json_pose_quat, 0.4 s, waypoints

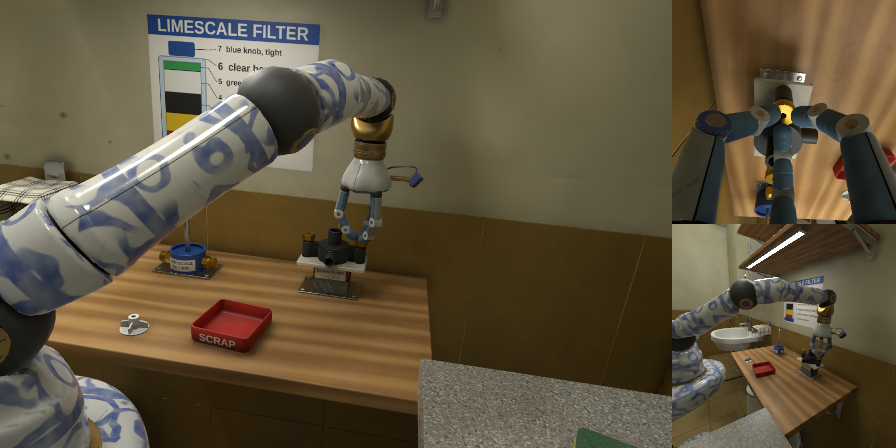R 512 -386 123, -1 0 -100, -81 58 1, 11, tips 0 -12 145, 10 11 145, -13 6 144. Base. Camera -298 -274 414, 95 -7 -32, -5 -100 7
{"arm": {"position": [0.512, -0.386, 0.123], "rotation": [0.004, 0.458, -0.889, -0.003], "gripper": 0.011, "thumb": [0.000, -0.012, 0.145], "index": [0.010, 0.011, 0.145], "middle": [-0.013, 0.006, 0.144]}, "base": [0.000, 0.000, 0.000]}

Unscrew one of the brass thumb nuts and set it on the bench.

{"arm": {"position": [0.512, -0.385, 0.124], "rotation": [0.006, 0.288, -0.958, -0.001], "gripper": 0.026, "thumb": [0.000, -0.022, 0.147], "index": [0.019, 0.011, 0.147], "middle": [-0.020, 0.012, 0.146]}, "base": [0.001, 0.000, 0.000]}
